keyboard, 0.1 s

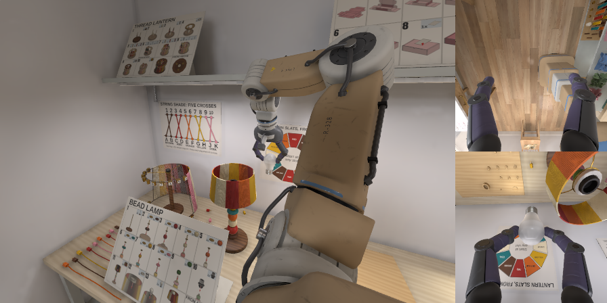R 154 235 603, 21 90 38, -88 1 48, 37, tips 0 -27 146, 0 27 146. L -521 299 -280, 0 100 0, 36 0 93, 126, tips 0 75 146, 0 -74 147. Base. Head -69 19. Camera 650, 0 33 95, 100 0 0

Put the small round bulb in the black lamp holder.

R> a20 r9 w5 q5 x15
